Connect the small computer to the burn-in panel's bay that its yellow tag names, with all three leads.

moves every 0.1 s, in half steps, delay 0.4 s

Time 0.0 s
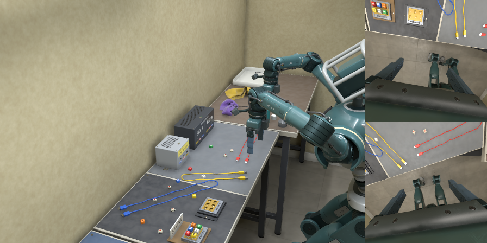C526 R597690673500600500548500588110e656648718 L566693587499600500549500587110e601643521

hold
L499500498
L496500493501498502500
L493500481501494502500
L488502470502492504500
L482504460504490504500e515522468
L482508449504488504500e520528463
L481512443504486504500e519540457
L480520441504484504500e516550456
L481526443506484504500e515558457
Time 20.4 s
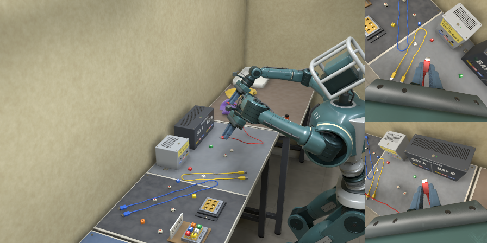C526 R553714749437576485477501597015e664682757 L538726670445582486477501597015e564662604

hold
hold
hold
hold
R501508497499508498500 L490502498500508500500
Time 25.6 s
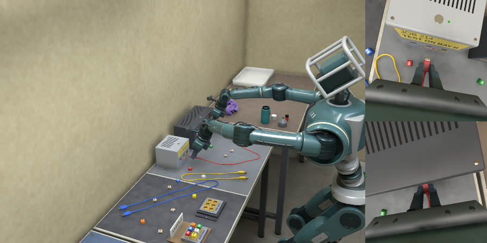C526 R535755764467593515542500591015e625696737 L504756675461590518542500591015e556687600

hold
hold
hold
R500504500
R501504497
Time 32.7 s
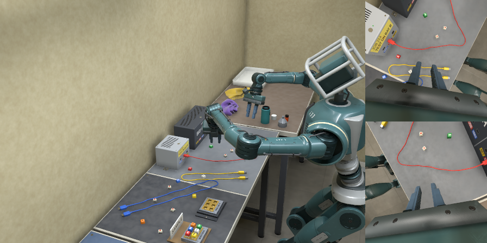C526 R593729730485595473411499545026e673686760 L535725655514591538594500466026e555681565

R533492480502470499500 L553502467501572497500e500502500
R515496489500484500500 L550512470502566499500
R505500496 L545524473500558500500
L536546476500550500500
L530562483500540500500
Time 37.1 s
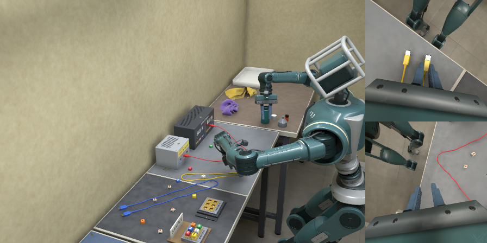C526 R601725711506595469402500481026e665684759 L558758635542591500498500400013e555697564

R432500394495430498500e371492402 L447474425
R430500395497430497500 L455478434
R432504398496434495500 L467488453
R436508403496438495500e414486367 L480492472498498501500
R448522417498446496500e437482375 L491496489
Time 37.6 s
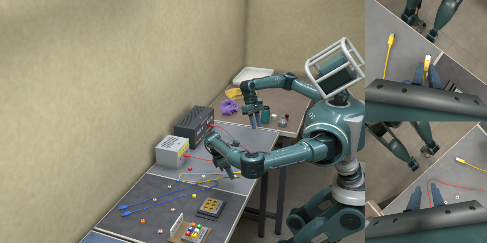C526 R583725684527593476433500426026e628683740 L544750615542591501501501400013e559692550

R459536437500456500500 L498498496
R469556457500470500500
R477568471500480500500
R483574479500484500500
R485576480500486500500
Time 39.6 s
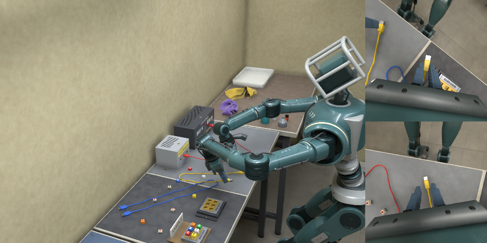C526 R562756652542591500500500400026e603697689 L539748607542591500501500400013e560691547

R503526501
R500516500
R500508500
hold
hold
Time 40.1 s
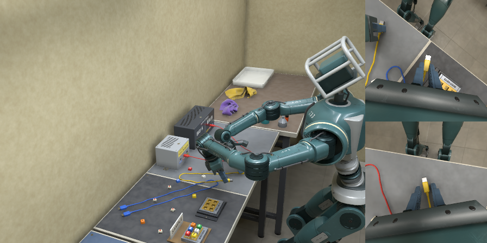C526 R563765652542591500499500400026e604701689 L539748607542591500501500400013e560691547

R500500500500500500474
hold
hold
hold
hold
hold
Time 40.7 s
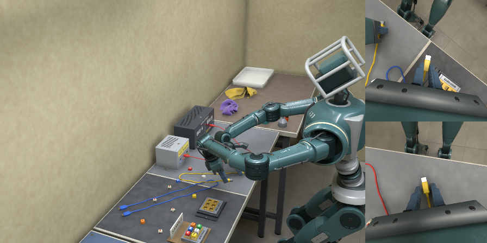C526 R563767652542591500499500400015e604702689 L539748607542591500501500400013e560691547

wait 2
R500494500
R500488500
R498474501 L499498498500498500500
R498460501498500501500 L497494497499494498500
R495440504499500503500 L493480494501482497500
R492422508500500506500 L491468493502470495500
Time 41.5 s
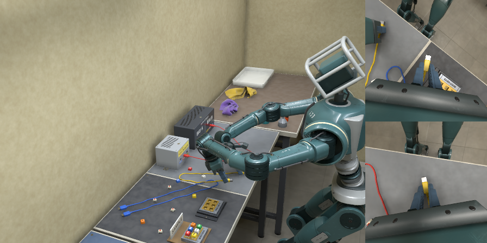C526 R563766652542591500499500400013e604701689 L539748607542591500501500400013e560691547

R489404511499500509500 L486452486501454493500
R488392514500500511500 L482438484502440490500
R485386515501500513500e506424519 L479428481504430490500
R485386515501500513500e511424515 L477426481506428489500
R487396521500510511500e511436517 L479430481507432491500
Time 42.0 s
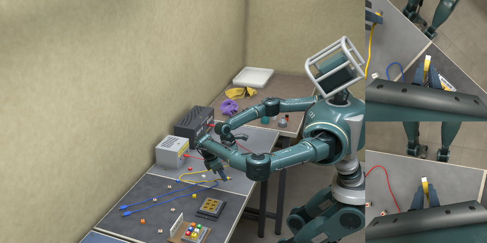C526 R562751653539592499499500400013e603692695 L538743606544589508518500402013e562690543

R491414525500522506500 L480438482506438493500
R495436530499538503500 L483444485506446493500
R499458535499552498500 L486452488507454495500
R505476539498564494500 L489462489505462496500
R506488541496572491500e524500564 L490466491506466498500
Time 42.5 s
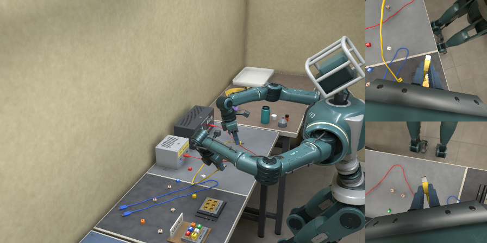C526 R558722657529596498494500400013e606675700 L532724601536585539572500431013e570687531

R507496543494576492500e530500572 L490468491506468498500
R508496544494578492500e536502576 L490468491504470498500
R510494544493578494500e542504580 L490466491504470498500
R509494542491576495500e547504578 L491466493504468500500
R509494544491578495500e556506578 L490468491504468500500
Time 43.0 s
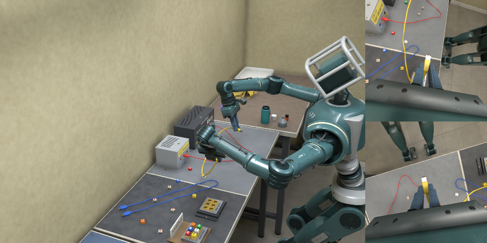C526 R559713668526594478437499422013e611673715 L528712597520581556594500467013e577686524

R510494544492578497500e561504574 L490468491506468500500
R508494544491578499500e568496569 L490468491506468500500
R507494543489578500500 L490468491504468500500
R509494542489578500500 L490466491504468500500
R510496544492578501500 L490468491504468500500
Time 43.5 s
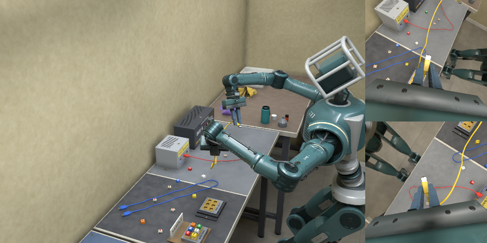C526 R562712680506591459401499484013e625675735 L526703595502578563600500496013e582685520

R508494544493578503500e573484541 L490468491504468500500
R508492544492576506500 L492468490504470500500
R510494544493574505500 L493470494503470503500
R511498543493572505500 L494476502503470503500
R511502543496562506500 L502490521501472502500
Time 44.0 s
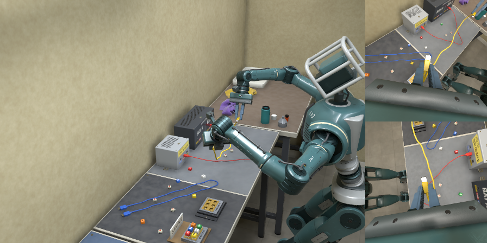C526 R564710692473587458415499553013e644673750 L523694593483575564597500525013e586685516

R514506544499552503500e539488510 L513504542499476498500
R516512543500540500500e534490508 L523522566497480497500
R517516541500532500500 L533536584495482498500
R518518542500526500500 L538544597494482496500
R520520542501522497500 L540546600496484495500e451478544
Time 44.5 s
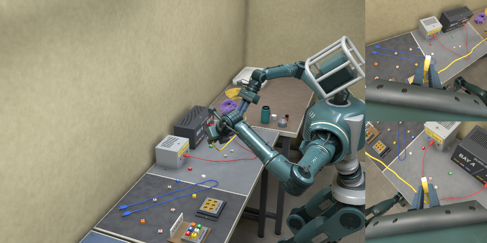C526 R567710702450583476457499590013e659670755 L523690595467573560588501548013e587685516

R520520542501522497500 L540548602496484495500
R520520542501522497500 L540548602496484495500
R520520542499522498500 L540548600495484493500
R519522540499520498500 L540550602495484493500
R519520540500520500500 L540548600496484495500e442478611
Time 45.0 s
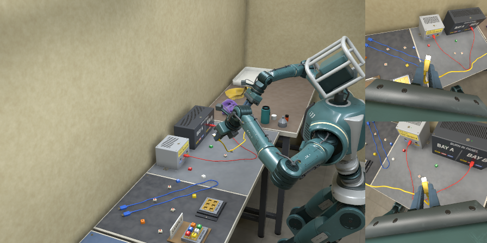C526 R571714713446583491482499598013e666671757 L531700619460577550579501562013e575681526

R520520542502522499500 L542548602496484495500
R521520541501522497500 L540544600496484495500
R520520542499522498500 L538548601495484493500
R509522542499522498500 L528548599495482493500e480500630
R495524541500520496500e496498500 L516546591495484493500e492504616
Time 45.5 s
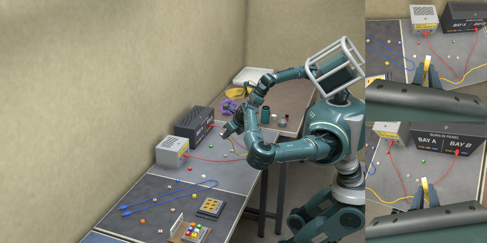C526 R577720725446584503504499600013e673674759 L543714650456581539568501574013e559676554

R475526539500520494500 L489542578495484493500
R454526536500520494500 L464540565496484491500
R434532534499520492500 L439538551495486489500
R419536534496520491500 L421536544496486491500
R417540530496518491500e409500475 L414538533497488493500
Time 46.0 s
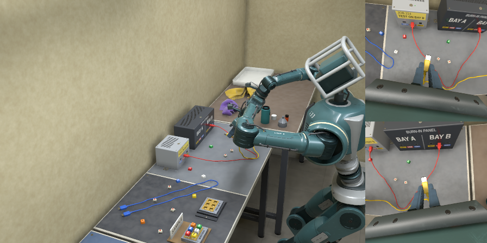C526 R578726735450586512522499598013e673676759 L549725673456585529557501582013e554677586

R423544528497514493500 L419542523497490493500
R432546524498510496500 L424548510498494494500
R442552522499506498500 L429552501499496498500e503526518
R449558519 L432556493
R455558517 L441556488
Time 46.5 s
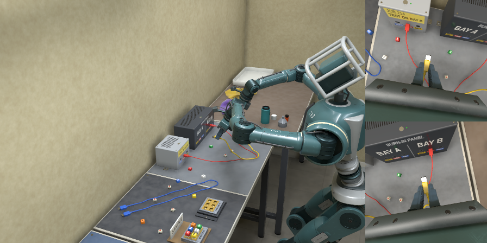C526 R557737745460590518540500592013e651676754 L530737686461590519544501590013e556684600

R462552514 L449552487
R470542510 L459542489
R479530507 L472530494
R486518504 L483518496
R494508502 L492508497
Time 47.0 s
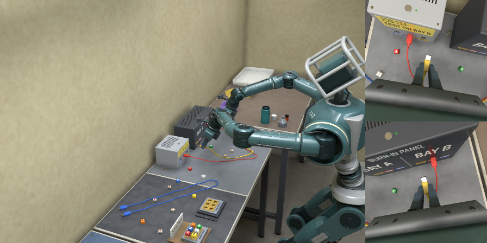C526 R545750750462591518542500591013e638685748 L514751684461591518543501590013e557693603

hold
hold
hold
L498498501
L493498503503498501500
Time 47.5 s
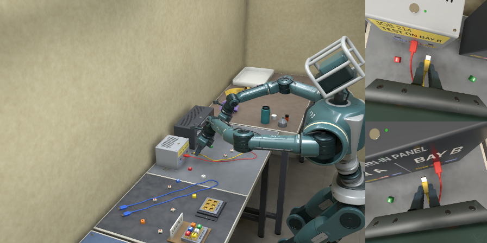C526 R541756751462590518542500591013e635688746 L509757683461590518543501590013e557696604

L489496505
L489496505502498504500
L490498506
L490500506
L489500505
L489500505
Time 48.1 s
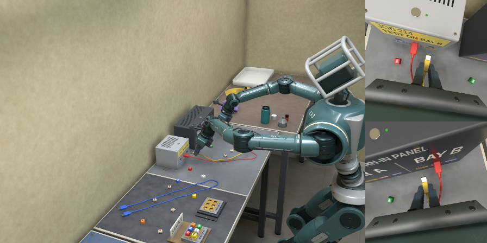C526 R541756751462590518542500591013e635688746 L507756683460590518542500591013e557696605

L489500505
L491500504
L489500505
L490500506
L490500506
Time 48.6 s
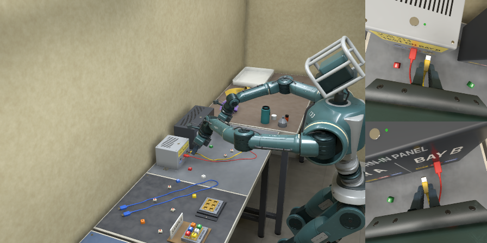C526 R541756751462590518542500591013e635688746 L504756685459589518542500591013e559696608

L487500505
L486500504
L484500504
L483500507
L480500508
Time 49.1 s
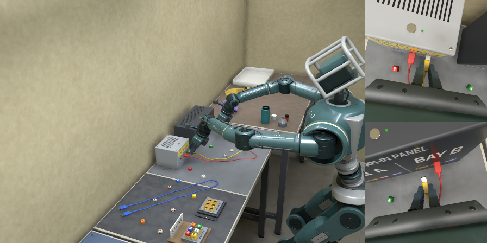C526 R541756751462590518542500591013e635688746 L502756686460590518542500591013e560697611

L477500507
L473500509
L472498510
L470498510
L496504502500500500500
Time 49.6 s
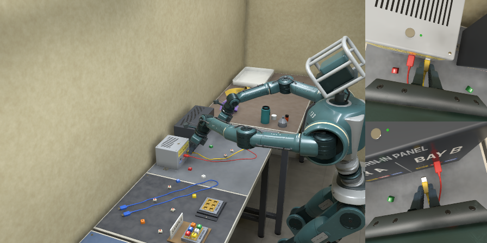C526 R541756751461590518542500591013e635688746 L501756687461591517541501591013e562698615

hold
hold
hold
hold
hold
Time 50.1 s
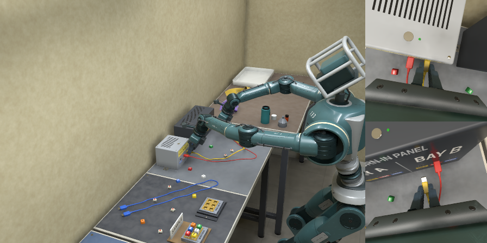C526 R541756751462591518542500591013e635688746 L500756687462591516541501591013e563698617

L500504500
L502504499
L504504498
hold
hold
hold
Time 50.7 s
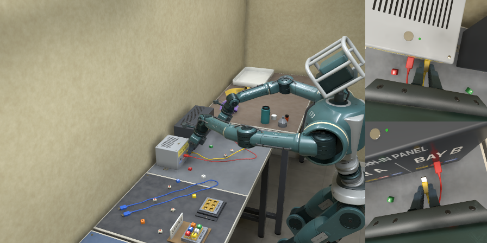C526 R541756751462590518542500591013e635688746 L500756687462591517541501591013e562698616

R496500502
R491502504
R488502503
R490502502
R491500504
R489500505
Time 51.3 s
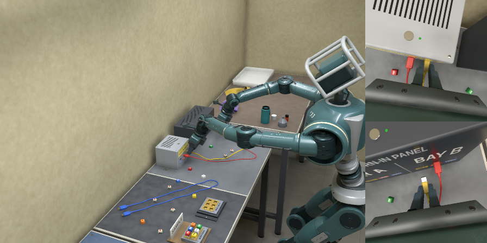C526 R540756751462590518542500591013e634689746 L500756687461591517542501591013e562698615

R489500505 L506502498
R489500505
R489498505
R489498505
R492500506
